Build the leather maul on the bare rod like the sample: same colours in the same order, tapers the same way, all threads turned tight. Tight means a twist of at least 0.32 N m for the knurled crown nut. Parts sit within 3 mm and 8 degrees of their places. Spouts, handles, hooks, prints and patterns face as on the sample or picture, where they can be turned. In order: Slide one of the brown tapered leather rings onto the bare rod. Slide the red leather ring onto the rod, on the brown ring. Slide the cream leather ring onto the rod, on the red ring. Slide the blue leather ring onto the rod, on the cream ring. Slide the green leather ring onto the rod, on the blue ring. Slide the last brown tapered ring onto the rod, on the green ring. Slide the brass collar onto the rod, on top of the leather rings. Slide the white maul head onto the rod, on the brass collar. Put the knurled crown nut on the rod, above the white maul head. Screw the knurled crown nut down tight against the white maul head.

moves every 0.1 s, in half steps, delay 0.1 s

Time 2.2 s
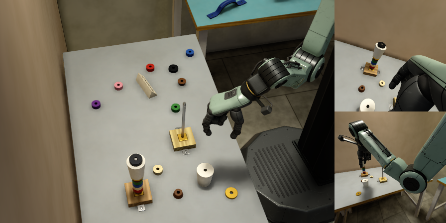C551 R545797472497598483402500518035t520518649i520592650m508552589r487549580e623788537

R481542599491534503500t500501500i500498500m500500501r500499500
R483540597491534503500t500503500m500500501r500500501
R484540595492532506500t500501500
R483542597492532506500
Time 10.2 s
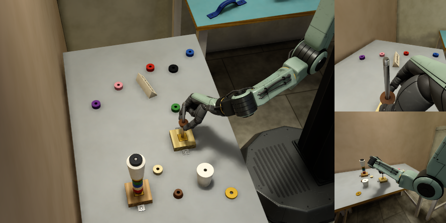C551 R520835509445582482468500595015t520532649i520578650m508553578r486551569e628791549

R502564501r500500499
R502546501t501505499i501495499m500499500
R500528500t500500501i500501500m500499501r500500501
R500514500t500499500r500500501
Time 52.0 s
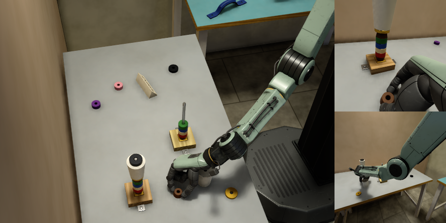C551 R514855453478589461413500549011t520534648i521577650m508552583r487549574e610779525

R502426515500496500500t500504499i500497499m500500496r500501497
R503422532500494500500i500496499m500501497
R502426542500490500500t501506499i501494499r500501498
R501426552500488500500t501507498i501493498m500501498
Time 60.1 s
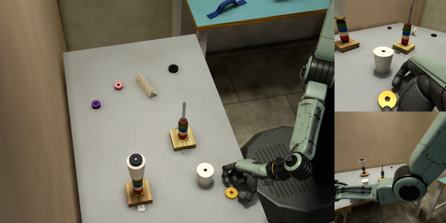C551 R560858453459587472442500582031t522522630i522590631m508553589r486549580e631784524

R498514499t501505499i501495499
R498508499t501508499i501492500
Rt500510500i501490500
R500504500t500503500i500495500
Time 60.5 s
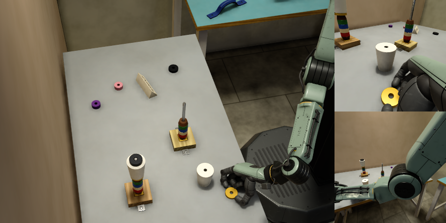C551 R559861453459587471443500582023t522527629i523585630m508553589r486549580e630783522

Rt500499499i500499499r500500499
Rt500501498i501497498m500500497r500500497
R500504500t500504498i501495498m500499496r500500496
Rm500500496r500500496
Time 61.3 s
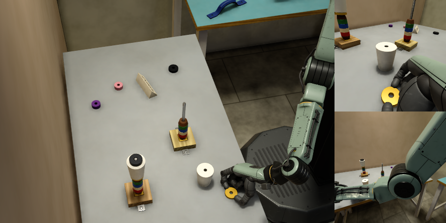C551 R559862453459587471443500582021t523528628i523583630m508553583r486549574e630783521

R499472502i500495499m500500496r500501497
R500448506t500502499i500497499r500501497
R500430513500496500500m500501498
R499426525500492500500m500501500
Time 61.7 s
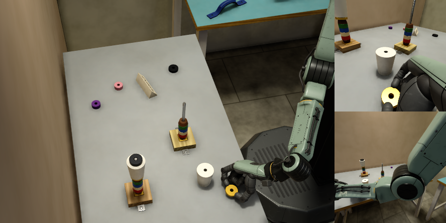C551 R559857453459587471442500582021t523528629i523583630m508553579r486550571e631785525

R498430535499490502500t500503499i501496499
R494434542499488502500t500504499i501495499m500500499r500501499
R483434549500484500500t500504498
R470434558500478500500t500505498i501494498r500501499
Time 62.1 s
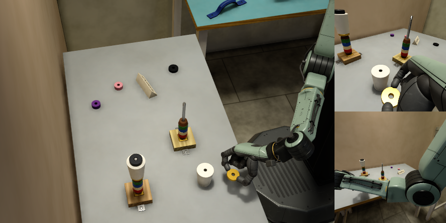C551 R559840460462587468436500577021t523528629i523583630m508553578r486551569e635790537

R458436563499474502500m500501499r500500499
R451438567501472502500
R445438567501472502500
R441440564499470502500
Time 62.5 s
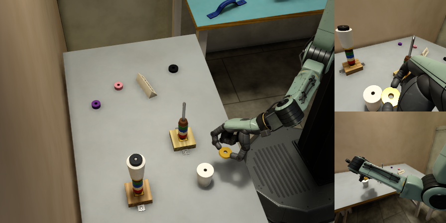C551 R551826473469587462423500564021t522528629i523583630m508554576r486552568e638793552

R439442563499470502500
R439444565499470502500
R439446563500470500500
R440448561501472502500
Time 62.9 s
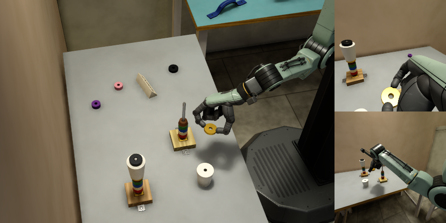C551 R538813487479587455410501544021t522528629i523583630m508554576r486552568e639794559

R438448561501472502500
R439452559501472502500
R444470554499474502500
R452496548500478500500
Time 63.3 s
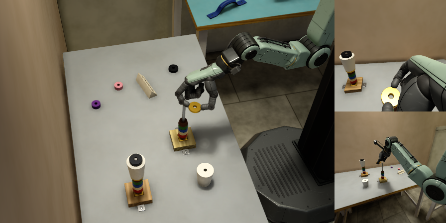C551 R525802501488587451403500523021t522528629i523583630m508554576r486552568e632793558

R469516533502486501500
R485526514502494501500
R499522502500498500500
R502510499
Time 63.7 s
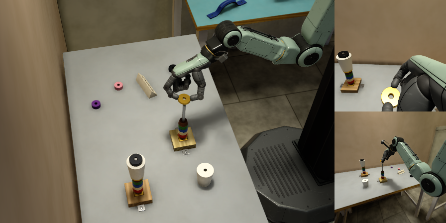C551 R518804508495587450401500511021t522528629i523583630m508554576r486552568e627792559

hold
hold
R498504501499500496500
R498510501501500490500
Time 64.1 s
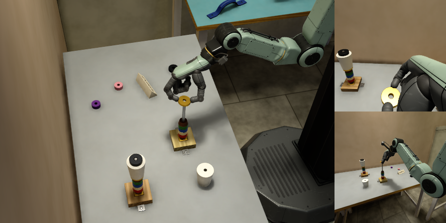C551 R519805508494587450401500511021t522528629i523583630m508554576r486552568e628792559

R500514500
R501518498
R500526500
R500536500
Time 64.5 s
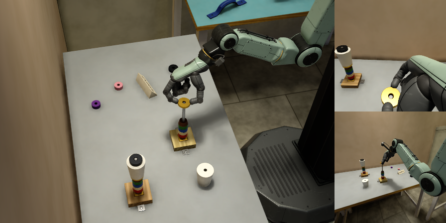C551 R518808508499587450401505511021t522528629i523583630m508554576r486552568e627792559

R502556501
R500572500
R500572500
R502562501
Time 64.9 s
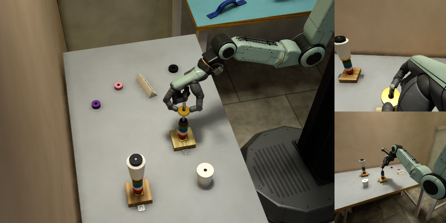C551 R518820508499587450401505511021t522528629i523583630m508554576r486552568e630793560

R501544502
R499524502i500495499m500500499
R500510500t501505498
R500504500
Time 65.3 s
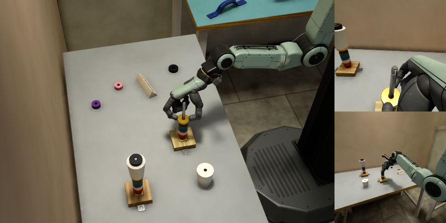C551 R519830508498587450401504511021t523528629i523583630m508554576r486552568e632793561

Ri501494498
hold
Rt499505498
Rt499505499i501495500
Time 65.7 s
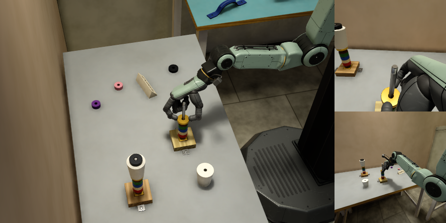C551 R519830508498587450401504511021t524528629i523583630m508554575r486552568e632793561

Rt500500506i499502509m500499502
Rt500488516i497519518m500499506r500499503
Rt498470519i497535516m500498509r500499506
Rt497465511i499531507m500498509r500499506
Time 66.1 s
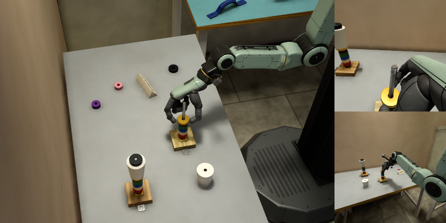C551 R519830508498587450401504511036t524520642i520597647m508553580r486551570e632793561

Rt498475502m500500507r500499507
Rt498489499i500507499m500501505r500499506
Ri500504499r500499505
Rt499497499
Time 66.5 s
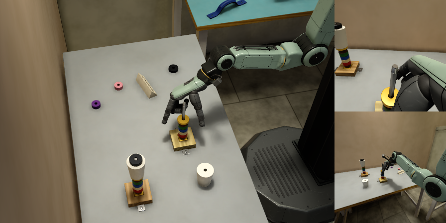C551 R519830508498587450401504511080t520489648i520624649m508552589r486549578e632793561

hold
hold
R501490511t500507501i500497501
R505480526t500511501i500493501
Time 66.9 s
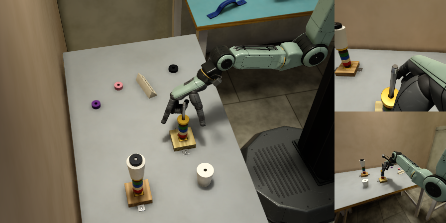C551 R519830508498587450401504511082t520487647i520625649m508553590r486549580e632793561

R514466544t500513501i500491501
R528460554498504499500t500511500i500491500
R558470542498510499500t500511500i500491500
R586484519500516500500t500507500i500490500
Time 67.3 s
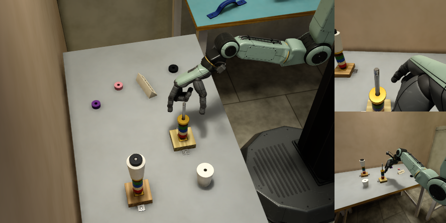C551 R523823518497586450401504514060t520503649i520613650m508553590r486549580e636794563

R586498490500524500500t500506500i500494500
R571506465498530501500i500495500
R548510450498532501500t500503500r500500499
R529512444498532501500t499500500i500499500r500499500
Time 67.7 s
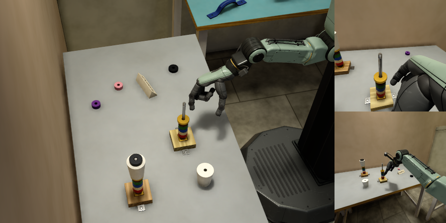C551 R540823514486586451406504533048t520511648i520604650m508553590r486549580e654794568

R516512440498532501500i500498500
R511512434497532503500
R506512431497532503500
R503512428498532501500
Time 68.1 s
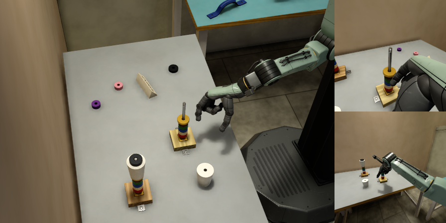C551 R542825501472585455416502555047t519511648i520602650m508553590r486548580e651794569

R501512425498534501500
R499512425499536502500
R498512424499534502500
R498512424499534502500
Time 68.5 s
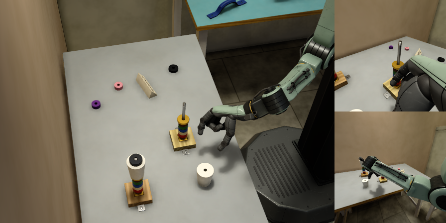C551 R542828487461584462431501573047t519510648i520601650m508553590r486548580e640794557

R499516427499534504500
R500522431499532504500
R499526448499524502500
R499528468498512499500
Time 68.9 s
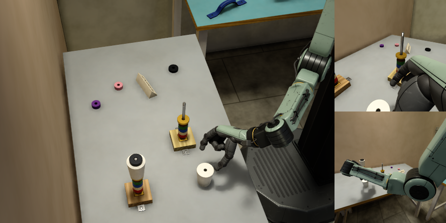C551 R541832470448582474454500589047t519510648i520601650m508553590r486548580e630789537

R500522487499504498500
hold
hold
R499500502500500500500
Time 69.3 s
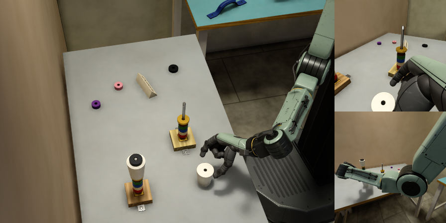C551 R541835467448582476458500591047t519510648i520601650m508553590r486548580e627786530

hold
R500500500
R498506499
R495518496
